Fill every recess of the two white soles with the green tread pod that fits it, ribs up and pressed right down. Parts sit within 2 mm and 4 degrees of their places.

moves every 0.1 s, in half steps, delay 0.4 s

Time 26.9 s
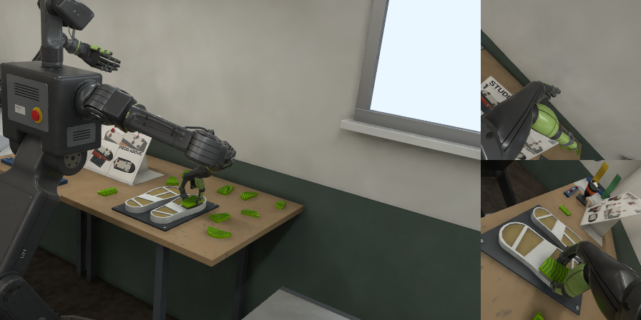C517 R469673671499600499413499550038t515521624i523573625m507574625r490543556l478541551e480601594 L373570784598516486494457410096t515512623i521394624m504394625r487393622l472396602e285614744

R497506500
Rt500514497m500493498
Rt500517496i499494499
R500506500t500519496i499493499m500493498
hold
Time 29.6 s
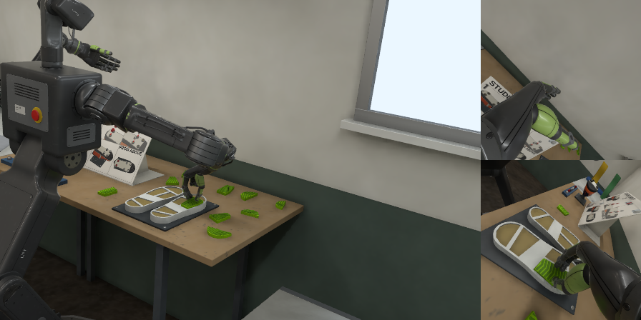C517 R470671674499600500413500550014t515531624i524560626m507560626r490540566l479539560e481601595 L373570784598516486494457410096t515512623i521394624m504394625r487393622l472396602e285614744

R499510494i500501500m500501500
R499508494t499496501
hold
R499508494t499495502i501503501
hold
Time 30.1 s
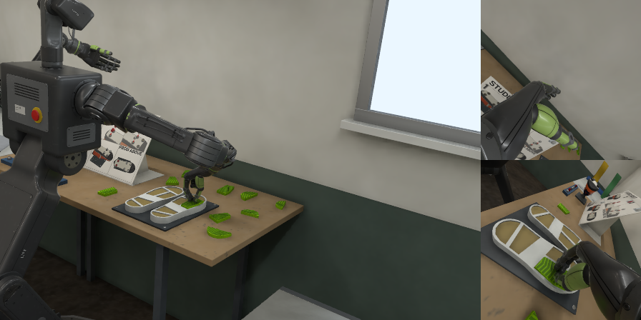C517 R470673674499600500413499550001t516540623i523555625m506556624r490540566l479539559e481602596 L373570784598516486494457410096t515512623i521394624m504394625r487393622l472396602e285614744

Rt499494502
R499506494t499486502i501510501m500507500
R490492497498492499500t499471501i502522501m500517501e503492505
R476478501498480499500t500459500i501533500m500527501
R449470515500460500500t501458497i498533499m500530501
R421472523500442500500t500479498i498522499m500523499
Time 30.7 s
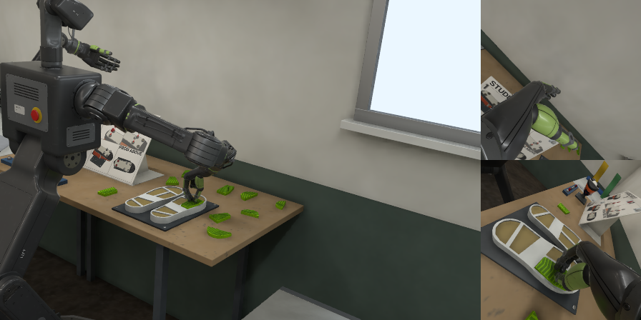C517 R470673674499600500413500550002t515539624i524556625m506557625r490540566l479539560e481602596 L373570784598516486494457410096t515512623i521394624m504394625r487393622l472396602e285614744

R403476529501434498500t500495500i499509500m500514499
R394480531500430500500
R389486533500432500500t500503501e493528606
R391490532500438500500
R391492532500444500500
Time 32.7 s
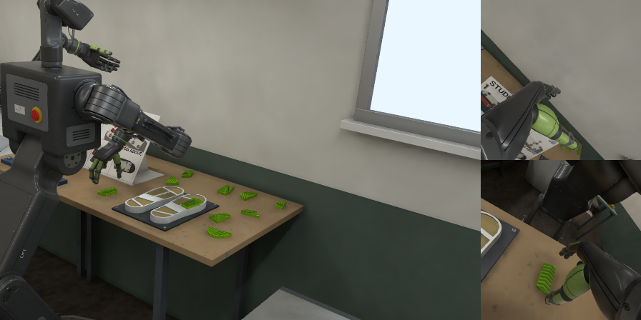C517 R389670700500600499432500427087t515495624i524598626m507598625r490540566l479539560e453621667 L373570784598516486494457410096t515512623i521394624m504394625r487393622l472396602e285614744

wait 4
R503500497
hold
hold
R500498497
R500500497
R508518496502500501500
R515540497502498501500
R514548496
R505544497
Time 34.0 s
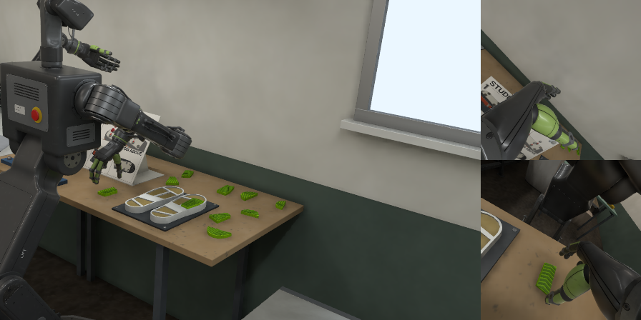C517 R389670700500600499432500427087t515495624i524598626m507598625r490540566l479539560e454621667 L373571784598516486494457410096t515512623i521394624m504394625r487393622l472396602e285614744

R500532497
R498518499
R500508497
hold
hold
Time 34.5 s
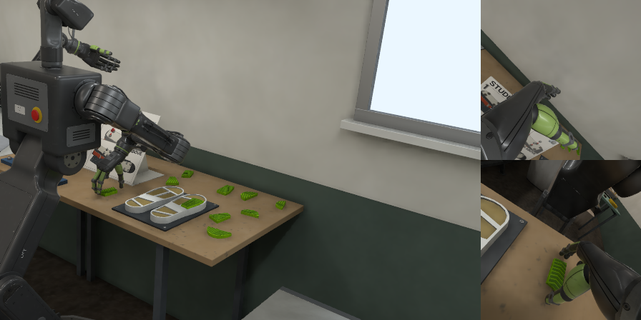C517 R391681700500600500432500426087t515495624i524598626m507598625r490540566l479539560e453625665 L373571784598516486494457410096t515512623i521394624m504394625r487393622l472396602e285614744

R503498500t500512500i500489500m500488500
R504494501
Rt500510499i500490499m500488500
Rt500499500i500501500m500499500
R500496497t500505500i500499500m500497500r500500499l500500499
R500492497t500512500i500496500m500494499r500500497l501500497
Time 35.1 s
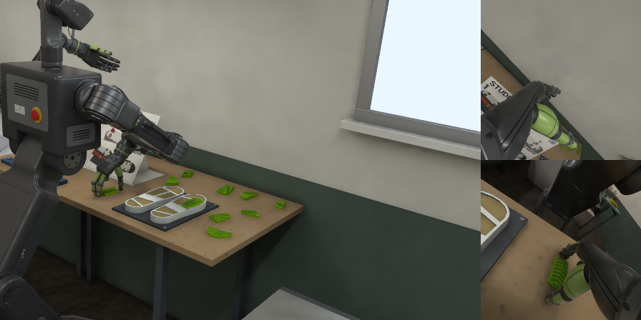C517 R391682700499600500432499426083t515498625i524595626m507596625r490540566l479539560e452626665 L373571784598516486494457410096t515512623i521394624m504394625r487393622l472396602e285614744

R500476497t501519499i499490500m500490499
R500458497r500500497l501501497e511478509
R500444497t500517498i500492499m499487498r500500497l501500497
R503442497r500500497l501500498
R503464497r500500497l500500498
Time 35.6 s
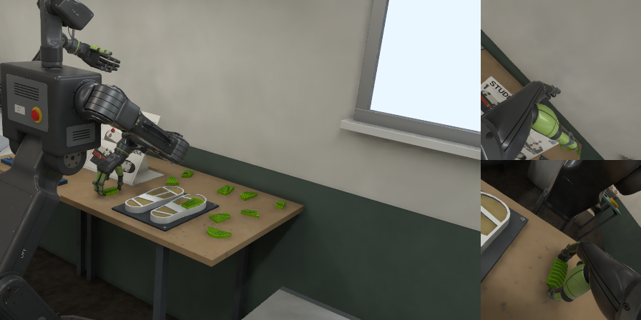C517 R391682700500600500432500426063t515508625i524586625m507587625r490540565l479539559e452625665 L373571784598516486494457410096t515512623i521394624m504394625r487393622l472396602e285614744

R500488497t500518498i500494500r500500497l500500498
hold
Rr500501497l500501498
R503498497500502500500
R514494493500516500500
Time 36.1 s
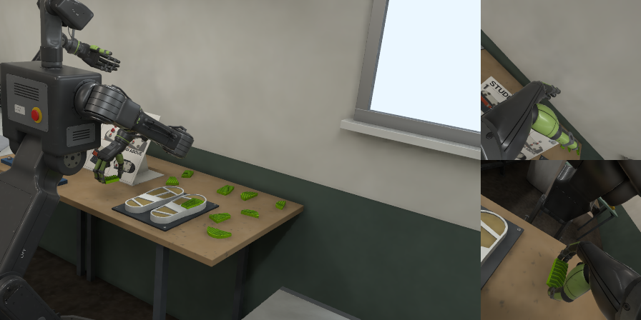C517 R391670700500600500432500427061t515508624i524583625m506585625r490540561l479539555e455620666 L373570784598516486494457410096t515512623i521394624m504394625r487393622l472396602e285614744

R529492490500532500500
R544488487502550501500t500518499i499494500r500501499l500501499
R554486482502564501500
R562486479500574500500
R568486478500580500500m500489499r499502499
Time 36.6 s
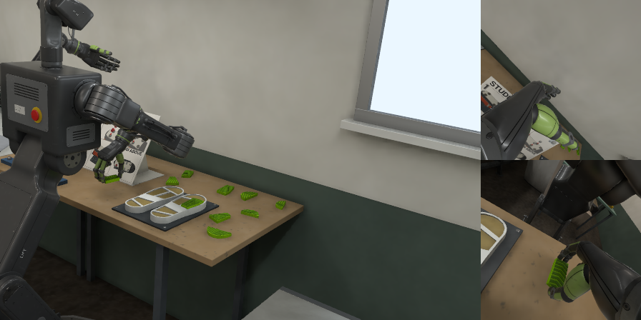C517 R392669700500600500428500430061t515508624i524583625m506585625r490541557l479540552e457620665 L372571784598516486494457410096t515512623i521394624m504394625r487393622l472396602e285614744

R568486478500582503500e552480387
R568488478500582503500
R566490480500582500500
R566494480500582500500
R568496478500582500500
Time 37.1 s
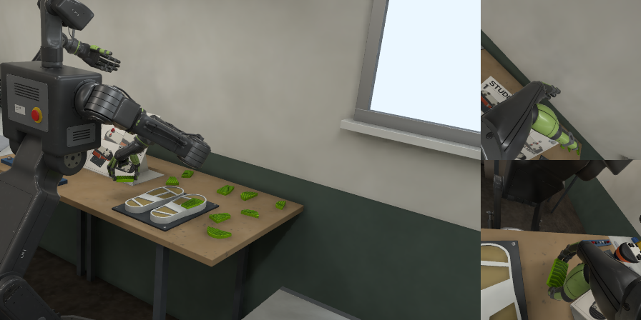C517 R407666695500600500401500485061t515508624i523583625m506585625r490542556l478541551e472619641 L373570784598516485494457410096t515512623i521394624m504394625r487393622l472396602e285614744

R568498478500580500500
R566500480502580501500
R566502480502582501500
R565504478500584500500
R565506478500582500500
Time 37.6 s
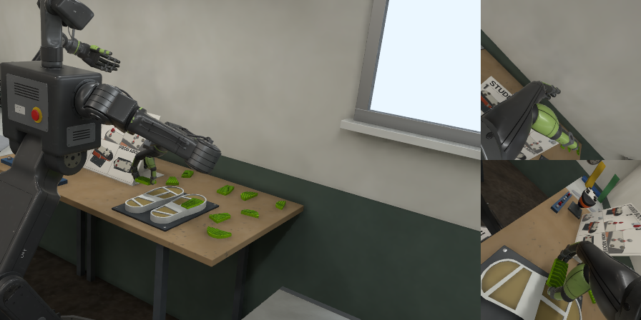C517 R426664690500600500421500561061t515509624i523583625m506585626r490543556l478541551e480612610 L373570784598516486494457410096t515512623i521394624m504394625r487393622l472396602e285614744

R566510480502582501500
R565512481502582501500
R555510483500570500500
R543508486500556500500
R529504490500538500500
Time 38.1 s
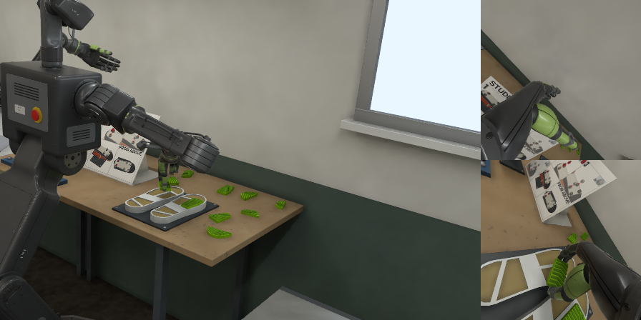C517 R444665684500600500487500599061t515509624i523583625m506585626r490543556l478541551e478605591 L373570784598516486494457410096t515512623i521394624m504394625r487393622l472396602e285614744

R516502493500524500500
R508500496
hold
R500500497498500499500
hold
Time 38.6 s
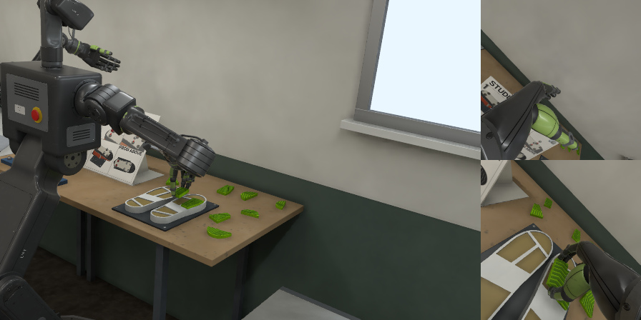C517 R458668680500600501544499590061t515509624i523583625m506585626r490543556l478541551e476606587 L373570784598516486494457410096t515512623i521394624m504394625r487393622l472396602e285614744

hold
hold
hold
hold
R497498500
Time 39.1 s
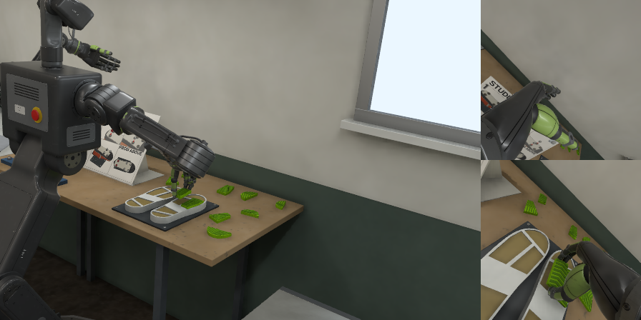C517 R459668680500600501549499587061t515509624i523583625m506585626r490543556l478541551e476607587 L373570784598516486494457410096t515512623i521394624m504394625r487393622l472396602e285614744

hold
Rt499518499m500488498
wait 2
R494508501500502500500
R490520502
R493524502e498514509
R500522500e501504506
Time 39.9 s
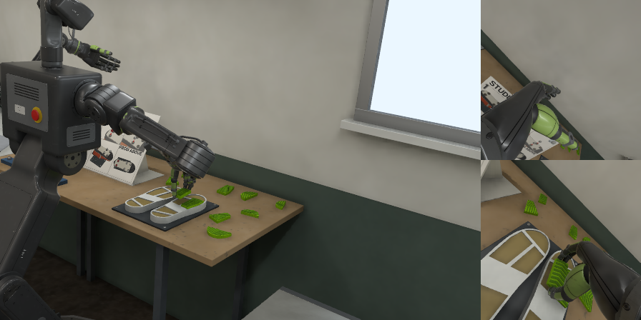C517 R459668680500600501548499587061t514509625i523583625m506585625r490543556l478541551e476608588 L373570784598516486494457410096t515512623i521394624m504394625r487393622l472396602e285614744

R506516499e500502503
R506508499e498504499
R503504500e499504502
R501504498
hold
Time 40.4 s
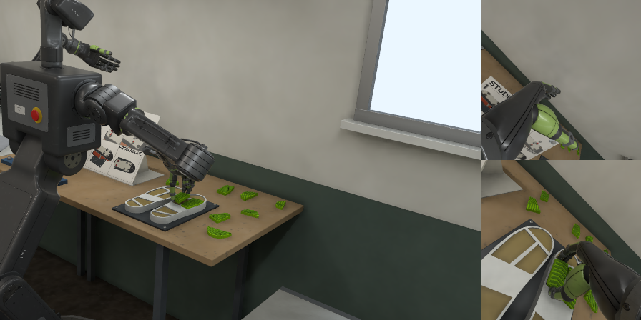C517 R458673680500600500549500587061t514509625i523583625m506585625r490543556l478541551e476610589 L373570784598516486494457410096t515512623i521394624m504394625r487393622l472396602e285614744

hold
hold
hold
Rt500509500i500497500m500494499
R500500497t499500500i500499500m500499500
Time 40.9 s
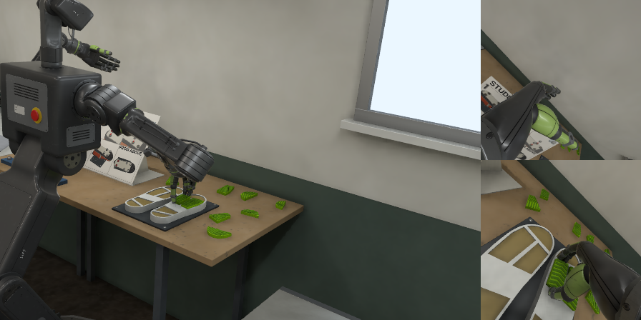C517 R458675681500600500549500587061t514508625i523583625m506585625r490543556l478541551e475611589 L373570784598516486494457410096t515512623i521394624m504394625r487393622l472396602e285614744

Rt500498500i500502500m500502500
R500496497t500496500i500505500m500504500
R500482497t500494500i500509500m500507500r500499502l500499502
R498470499t500494500r501497503l501497503
R498476499t500498500m500503500r500499505l501498505
Rr500499503
Rr500501505l500500502
Rl500500502
Rt501504500i500495500m500494500r500499505l500500504
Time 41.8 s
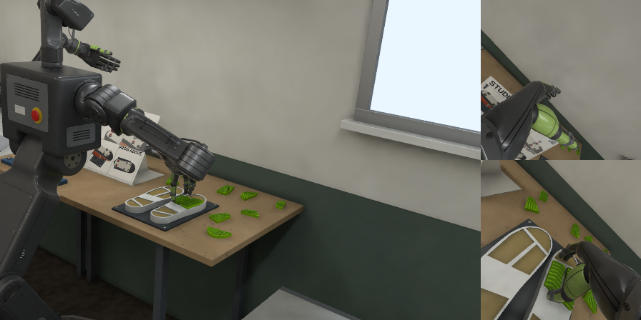C517 R458672681500600500549499587075t514501625i523591626m506592625r490542558l478540553e476609589 L373570784598516486494457410096t515512623i521394624m504394625r487393622l472396602e285614744

R498498496t501510500i500489500m500488500r500499503
R497498495499500502500t500510500i500489500m500488500
R498498493t500510500i500489500m500488500
R499498494t500509500i500488500m500488500
R498500496t500509500i500488500m500488500
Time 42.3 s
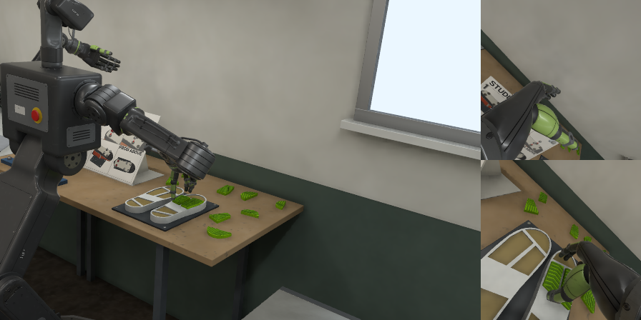C517 R459671681500600500549499587074t515502625i523591626m506591625r490541564l478539558e476609589 L373570784598516486494457410096t515512623i521394624m504394625r487393622l472396602e285614744

R498500496t500510500i500494500m500494500
R498502496t500502500m500499500
R498506496t501507499i500494499m500495499r500500499l501500499
R498510496t500504500i500497500m500498500r499500500
R498512499t500509498i500496499m500496499r500500499
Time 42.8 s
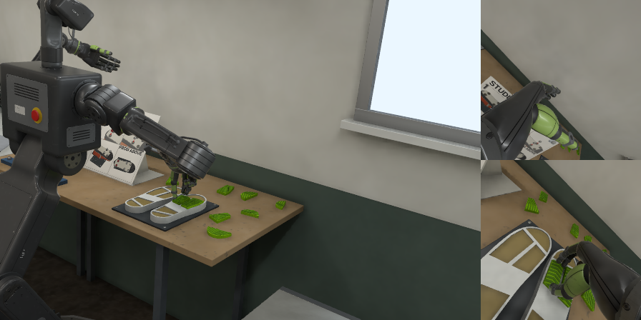C517 R458671680500600500549500587039t515517625i523572626m506571626r490540566l478539560e476608588 L373570784598516486494457410096t515512623i521394624m504394625r487393622l472396602e285614744

R500510500t500501500i500501500m500501500r500500501
R501510498t500501500
R501510498
hold
Rt501502500
